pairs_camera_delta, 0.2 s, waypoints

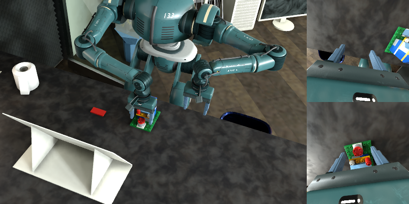R -51 70 1517, -5 71 70, -93 -28 23, 76. L 174 28 1475, -5 72 70, -93 -29 23, 74. Base. Camera 1169, 4 -71 -70

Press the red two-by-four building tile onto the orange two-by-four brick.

R: position x=-1 y=-6 z=-10 rotation rx=+0.1 ry=+0.0 rz=+0.0 | base forward=+0 left=+0 turn_left=+0.0
